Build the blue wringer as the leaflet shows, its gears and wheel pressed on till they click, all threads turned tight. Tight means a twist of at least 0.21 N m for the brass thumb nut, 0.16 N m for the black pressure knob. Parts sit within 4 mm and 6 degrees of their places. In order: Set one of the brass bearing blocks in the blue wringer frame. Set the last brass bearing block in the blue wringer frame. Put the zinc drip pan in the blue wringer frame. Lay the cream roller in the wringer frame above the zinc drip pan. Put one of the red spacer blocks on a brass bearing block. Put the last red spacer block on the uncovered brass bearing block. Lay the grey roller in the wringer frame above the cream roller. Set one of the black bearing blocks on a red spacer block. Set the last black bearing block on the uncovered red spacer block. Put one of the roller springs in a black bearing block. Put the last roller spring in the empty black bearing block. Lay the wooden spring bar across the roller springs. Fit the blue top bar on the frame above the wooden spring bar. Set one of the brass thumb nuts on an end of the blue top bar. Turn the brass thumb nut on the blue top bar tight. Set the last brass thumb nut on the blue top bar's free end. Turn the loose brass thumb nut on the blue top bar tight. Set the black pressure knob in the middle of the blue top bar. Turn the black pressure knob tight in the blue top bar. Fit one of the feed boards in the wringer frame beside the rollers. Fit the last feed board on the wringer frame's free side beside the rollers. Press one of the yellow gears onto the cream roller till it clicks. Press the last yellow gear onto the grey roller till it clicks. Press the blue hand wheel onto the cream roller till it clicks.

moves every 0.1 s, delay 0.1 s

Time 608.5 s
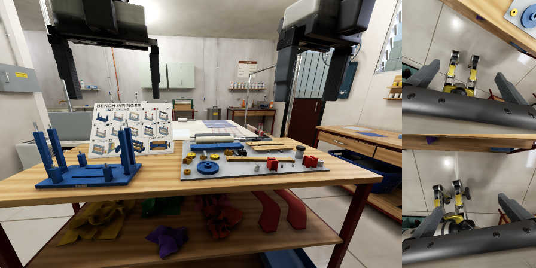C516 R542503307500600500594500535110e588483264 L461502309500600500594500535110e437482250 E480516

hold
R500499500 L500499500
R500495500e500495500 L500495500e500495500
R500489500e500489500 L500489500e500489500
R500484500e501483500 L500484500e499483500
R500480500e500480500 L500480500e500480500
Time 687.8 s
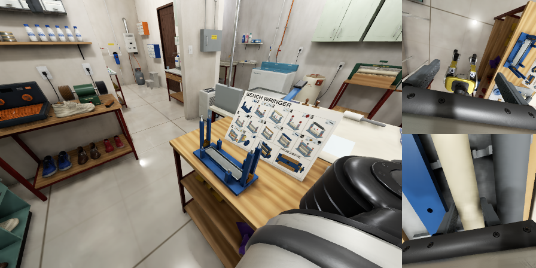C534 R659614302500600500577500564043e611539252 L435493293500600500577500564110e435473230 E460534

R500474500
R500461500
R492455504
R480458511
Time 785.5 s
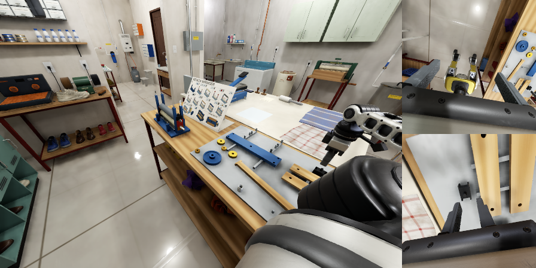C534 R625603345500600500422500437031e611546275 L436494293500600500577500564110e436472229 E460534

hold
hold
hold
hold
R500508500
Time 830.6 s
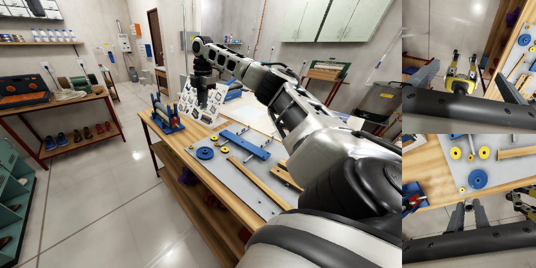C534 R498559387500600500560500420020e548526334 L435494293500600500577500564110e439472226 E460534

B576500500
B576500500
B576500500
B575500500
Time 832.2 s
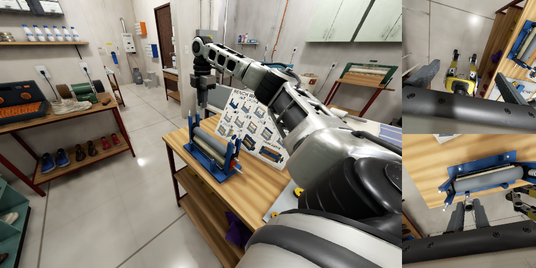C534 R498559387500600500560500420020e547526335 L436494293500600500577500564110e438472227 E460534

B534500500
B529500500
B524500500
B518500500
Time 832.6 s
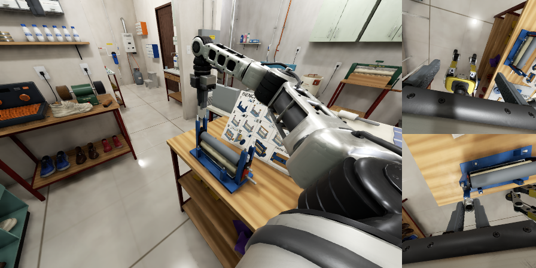C534 R498559387500600500560500420020e547526336 L436494293500600500577500564110e437472228 E460534

B512500500
B507500500
hold
hold
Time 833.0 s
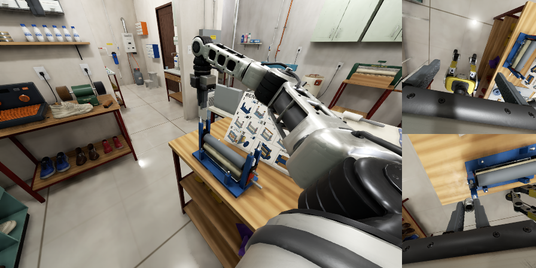C534 R498559387500600500560500420020e546526337 L436494293500600500577500564110e436472229 E460534

hold
R505505497
R508511495
R508514495
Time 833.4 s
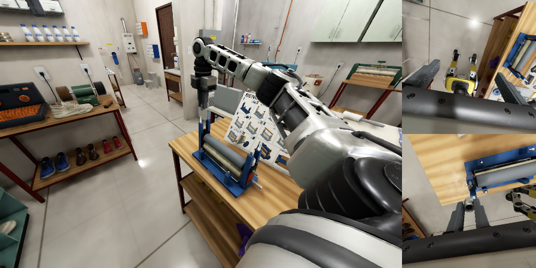C534 R499560386500600500560500420020e547526337 L435494293500600500577500564110e436472229 E460534

R504514497
R501514499
R500514500
R500514500
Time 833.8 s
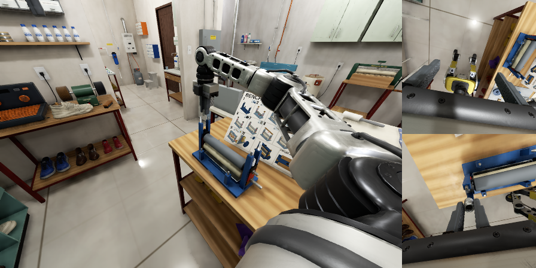C534 R501566385500600500560500420020e551529337 L435494293500600500577500564110e436472229 E460534

R500514500
R500513500
R500514500
R500513500
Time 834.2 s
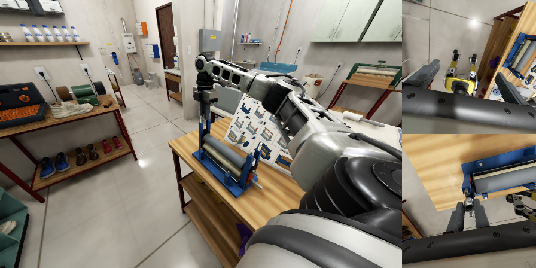C534 R501572385500600500560500420020e552532337 L435494293500600500577500564110e436472229 E460534

R500514500
R500516500
R500519500
R500517500
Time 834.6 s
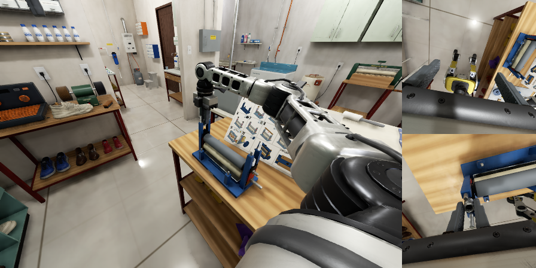C534 R501579385500600500560500420020e553534336 L435494293500600500577500564110e436472229 E460534

R500512500
R500510500
R500509500
R500509500
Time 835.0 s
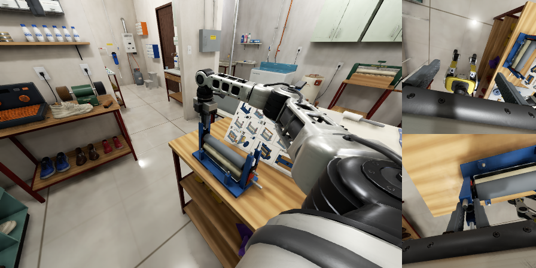C534 R501584385500600500560500420020e554537336 L435494293500600500577500564110e436472229 E460534

R500508500
hold
hold
hold
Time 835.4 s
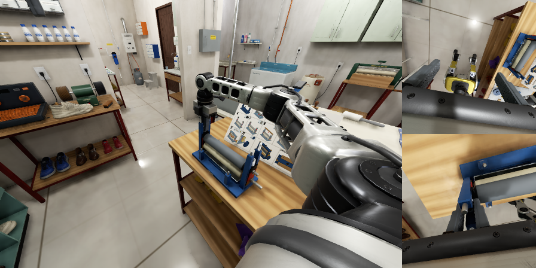C534 R501587385500600500560500420020e554538336 L435494293500600500577500564110e436472229 E460534

R500500500500500500510
hold
hold
hold
R500496500
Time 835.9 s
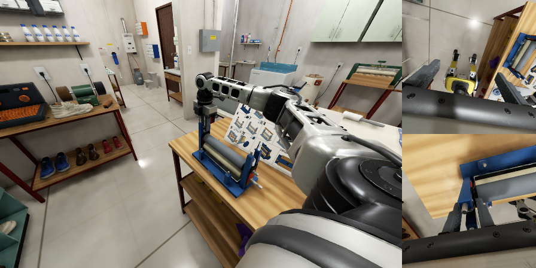C534 R501587385500600500560500420030e554538336 L435494293500600500577500564110e436472229 E460534

R500489500
R500478500e498490502
R500467500499500500500e495484501
R500460500
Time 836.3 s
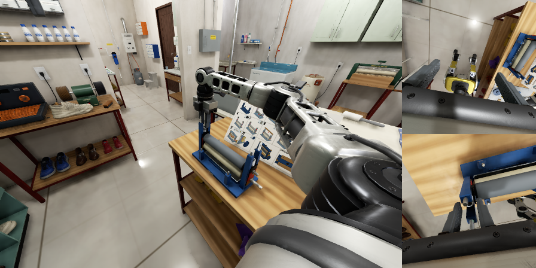C534 R501581385500600500560500420030e554536336 L435494293500600500577500564110e436472229 E460534

R500459500
R500465500
R500475500
R500486500
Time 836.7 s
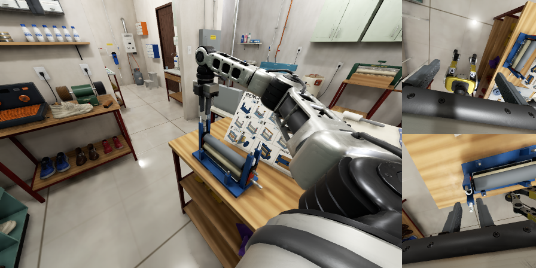C534 R501564385500600499560500420030e551529337 L436494293500600500577500564110e436472229 E460534

R500494501
hold
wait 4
R500501499
hold
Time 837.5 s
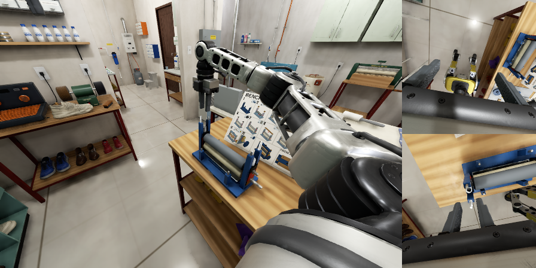C534 R501562385500600499560500420030e550528337 L436494293500600500577500564110e436472229 E460534

hold
hold
B499500500
B493500500
B485500500
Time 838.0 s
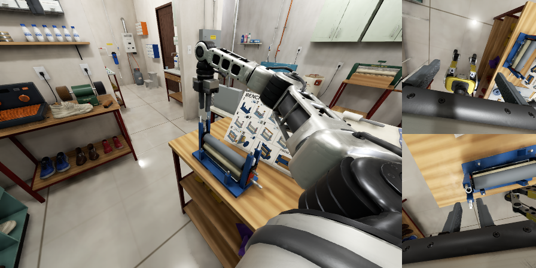C534 R501562385500600499560499420030e550528337 L435494293500600500577500564110e436472229 E460534

B476500500
B468500500
B461500499
B454500499
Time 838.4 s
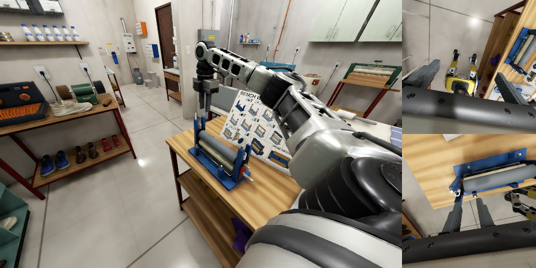C534 R501562385500600499560499420030e549528338 L435494293500600500577500564110e435472231 E460534

B448500499
B442500500
B438500500
B434500500
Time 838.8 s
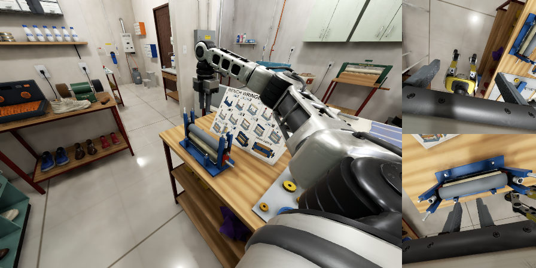C534 R501562385500600499560499420030e548528339 L436494293500600500577500564110e434472232 E460534

B431500499
B429500499
B428500499
B427500499
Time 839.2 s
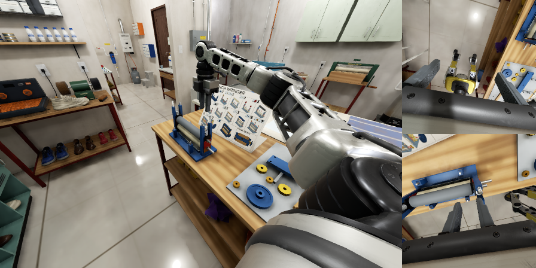C534 R501562385500600499560500420030e547528340 L436494293500600500577500564110e434473232 E460534

B428500499
B430500499
B433500500
B436500500
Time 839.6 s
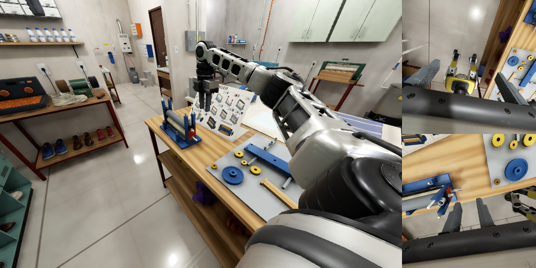C534 R501562385500600499560500420030e548528340 L436494293500600500577500564110e434473232 E460534

B440500500
B445500499
B451500499
B458500499
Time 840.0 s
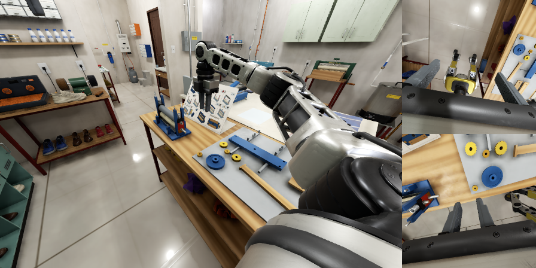C534 R501562385500600499560500420030e548528339 L435494293500600500577500564110e434473232 E460534

B465500500
B472500500
B480500500
B488500500
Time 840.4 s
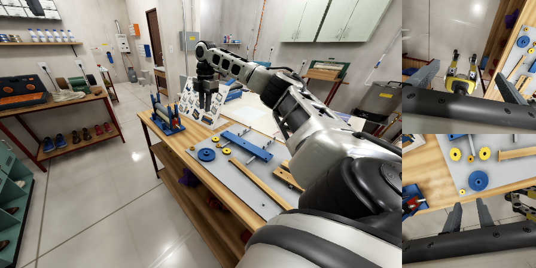C534 R501562385500600499560500420030e549528338 L435494293500600500577500564110e435472230 E460534

hold
hold
hold
hold
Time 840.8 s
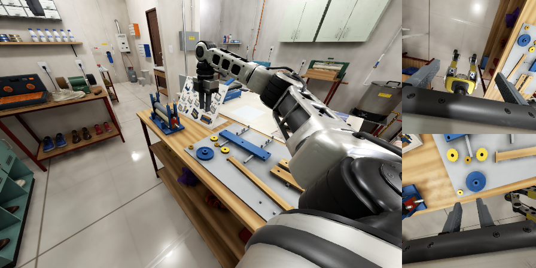C534 R501562385500600499560500420030e550528337 L435494293500600500577500564110e436472229 E460534

hold
R504503496500497500520
R508507492500493500500
R514513487500488500500
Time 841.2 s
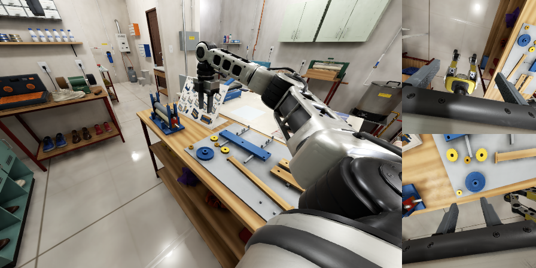C534 R502563384500600499563499422050e551528337 L435494293500600500577500564110e436472229 E460534

R519516483500485500500
R522519481500483500500
R523519479500481500500
R523520478500481500500
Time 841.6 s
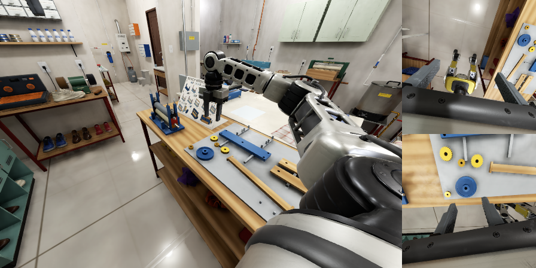C534 R510570377500600500579500438050e563532334 L436494293500600500577500564110e436473229 E460534

R523520479499481500500
R523520479499481500500
R523520479500481500500
R523520478500481500500
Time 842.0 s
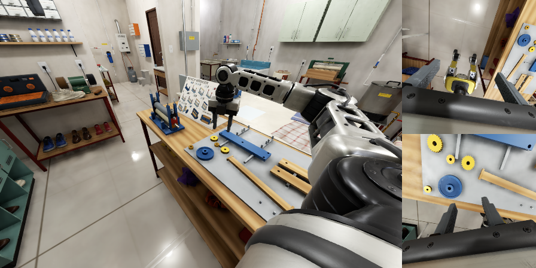C534 R520579368500600500593500463050e576535327 L435494293500600500577500564110e436473229 E460534

R523520478499481500500
R523520479499481500500
R523520479500481500500
R523519479500481500500
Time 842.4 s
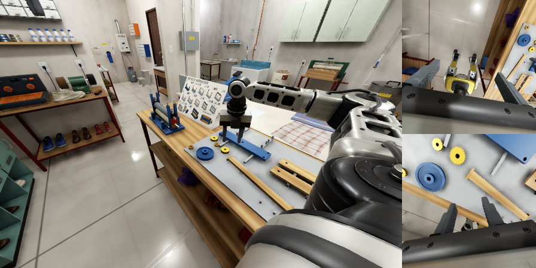C534 R530587359500600500600500491050e588536319 L435494293500600500577500564110e436473229 E460534

R523519478500482500500
R523520479500482500500
R523520479500481500500
R524520479499481500500e518497476
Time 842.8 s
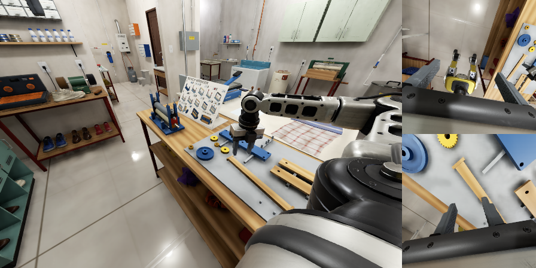C534 R540596349500600500598500518050e597534309 L435494293500600500577500564110e436473229 E460534

R523520479499481500500
R521519480500482501500
R520517481500484500500
R516513485500488500500
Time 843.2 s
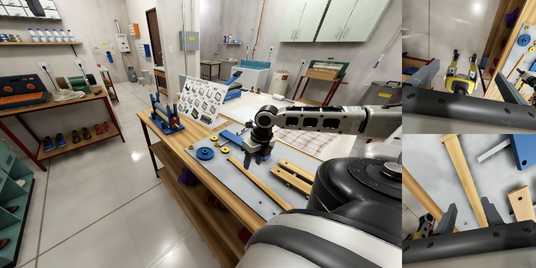C534 R549604340500600500590500544050e604532298 L436494293500600500577500564110e436472229 E460534

R511508490500491500500
R505504496
hold
R500500500
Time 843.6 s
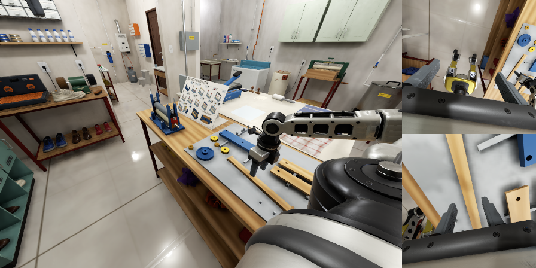C534 R553607337500600500585500553050e606530293 L435494293500600500577500564110e436472229 E460534

hold
R500501500
R500508500
R500515501
R500519501
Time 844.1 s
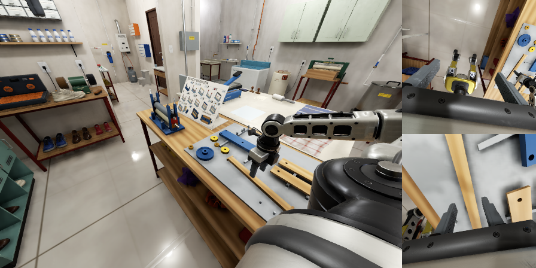C534 R553610337500600500585500553050e606530294 L435494293500600500577500564110e436472229 E460534

R499519500
R500517500
R500514500
R500512500
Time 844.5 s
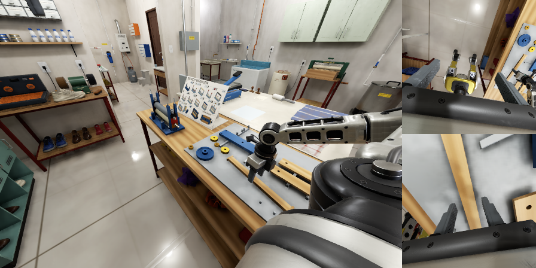C534 R553617337500600500585500553050e604530297 L435494293500600500577500564110e436472229 E460534

R500510500
hold
hold
R500500500
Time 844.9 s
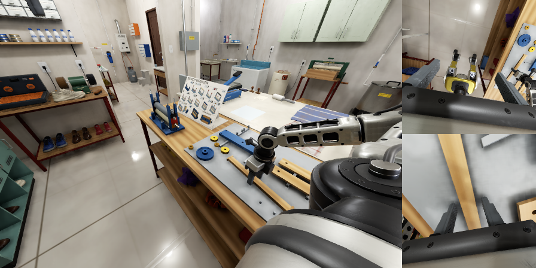C534 R553620337500600500585500553050e603531299 L435494293500600500577500564110e436472229 E460534

hold
R500500500500500500493
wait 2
R500500500500500500493
hold
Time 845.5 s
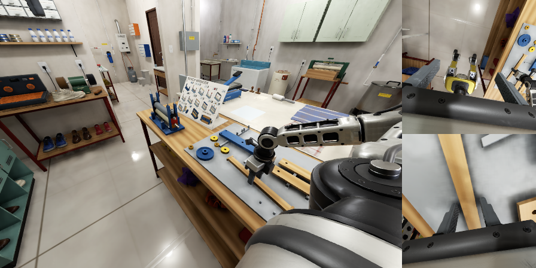C534 R553620337500600500585500553036e603531299 L435494293500600500577500564110e436472229 E460534

R500500500500500500493
hold
R500500500500500500493
hold
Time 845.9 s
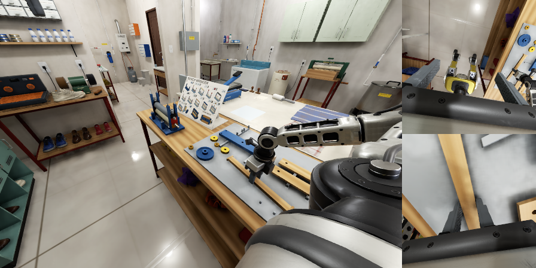C534 R553620337500600500585500553027e603531299 L435494293500600500577500564110e436472229 E460534

hold
R500499500
R500493500500500500493
R500484500500500500504
R500472500e506499488
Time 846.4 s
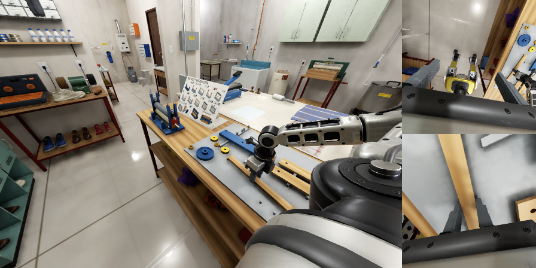C534 R553618337500600500585500553027e604531298 L435494293500600500577500564110e436472229 E460534

R500463501e507502485
R496456503
R491454507
R480460516500499500500
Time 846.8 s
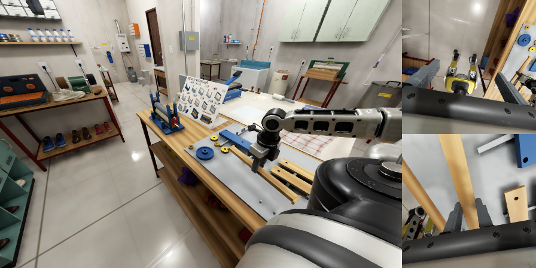C534 R552602338500600500585500553027e606530293 L436493293500600500577500564110e436473230 E460534

R471470525500498500500
R465476530500498499500
R464477531500498500500
R464477531500498500500
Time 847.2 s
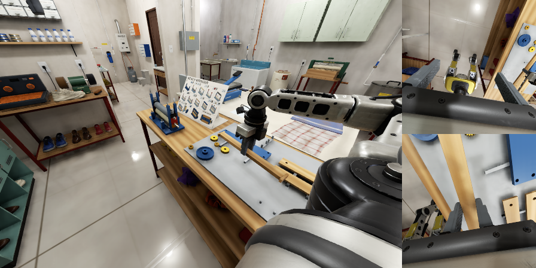C534 R539589348500600500583500555027e600533305 L436493293500600500577500564110e436473229 E460534

R464477531
R464477531501498500500
R464477530501498500500e462500532
R465477530501498500500e460497529
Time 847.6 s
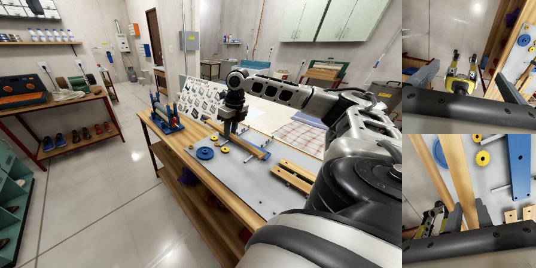C534 R524579361500600499582500558027e586536321 L436493293500600500577500564110e436473229 E460534

R465477531501498500500e458494525
R465478530e455493522 Le501502501
R464477530500498500500e453490519
R466478529
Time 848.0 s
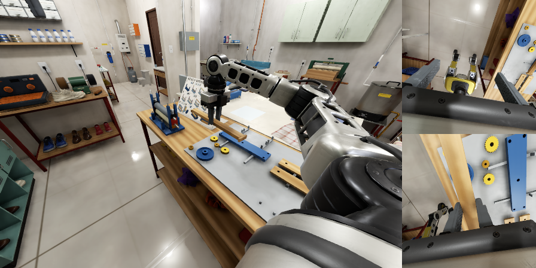C534 R509570374500600500580500559027e567534332 L435494293500600500577500564110e436472229 E460534

R470480526501499500500
R478486519501499500500
R486491513
R493495507
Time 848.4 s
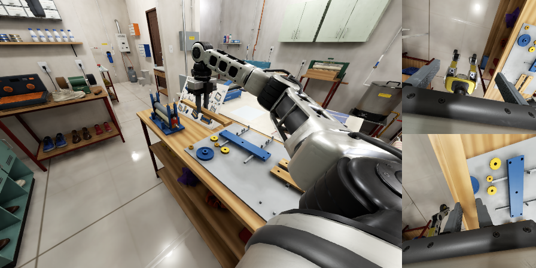C534 R498562384501600499579500561027e549529337 L435494293500600500577500564110e436472229 E460534

hold
R500500500501500500500
hold
hold
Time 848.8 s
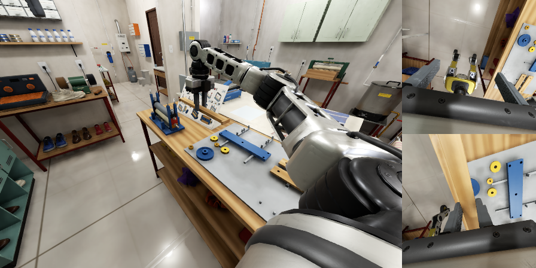C534 R496562385500600500579499561027e546529337 L435494293500600500577500564110e436472229 E460534

B501500500
B506500500
B514500500
B524500501
R499501502 B534500502
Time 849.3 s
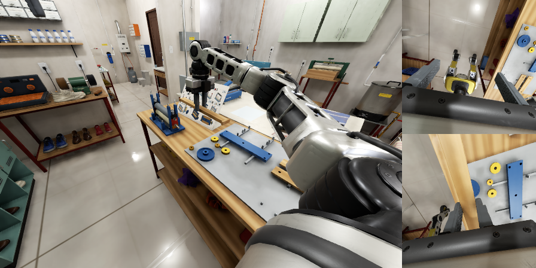C534 R496561385500600501579499561027e546529338 L436494293500600500577500564110e436472230 E460534

B543500502
B551500501
B557500501
B563500502
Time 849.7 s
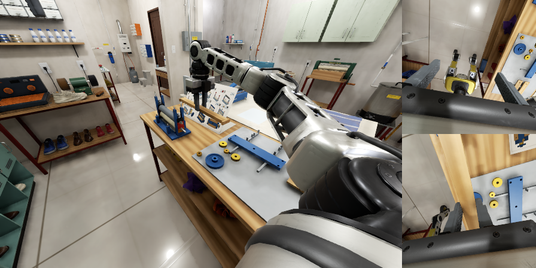C534 R496561385500600501579499561027e546529338 L435494293500600500577500564110e436472229 E460534

B567500503
B569500503
B569500502
B568500502
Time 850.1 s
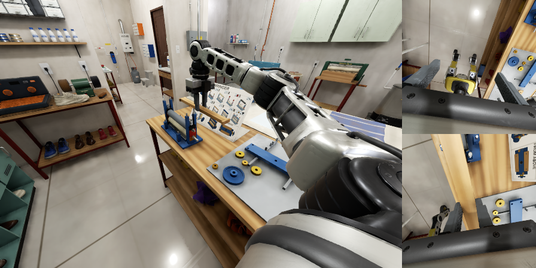C534 R497562385500600500579499561027e546529337 L435494293500600500577500564110e436472229 E460534

B566501502
B563501502
B558500502
B551500502
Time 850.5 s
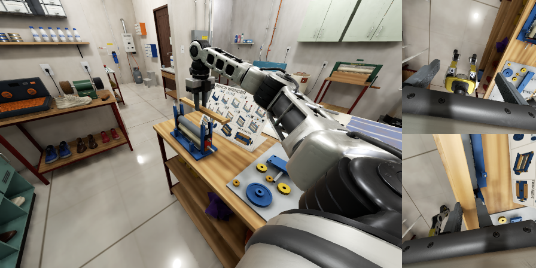C534 R497562385500600500579499561027e546529337 L435494293500600500577500564110e436472229 E460534

B544500501
B535500501
B525500501
B515500501
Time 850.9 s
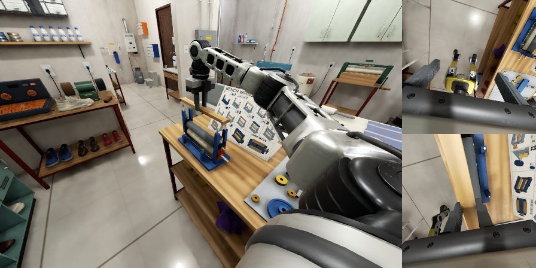C534 R497562385501600500579499561027e546529337 L436494293500600500577500564110e436472229 E460534

hold
hold
R502500499 B500500500
R507503501500501500500
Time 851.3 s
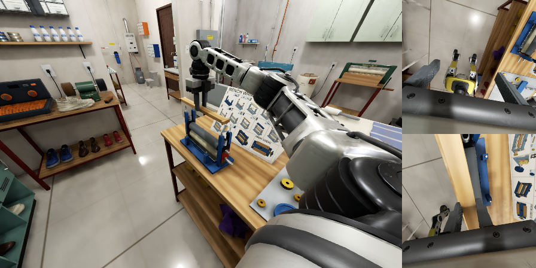C534 R497562385500600500579499561027e546529337 L436494293500600500577500564110e436472229 E460534

R511507504500502500500
R512509504500502501500
R510509502
R505511501
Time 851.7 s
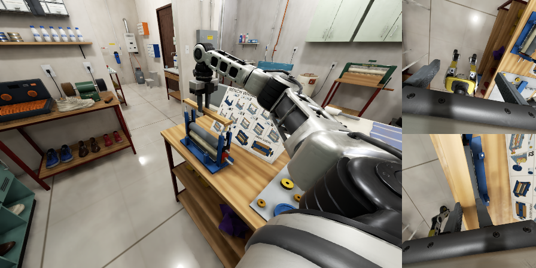C534 R500564386500600501580500559027e549530337 L436494293500600500577500564110e436472229 E460534

R501512500
R500512500
R500512500
R500513500
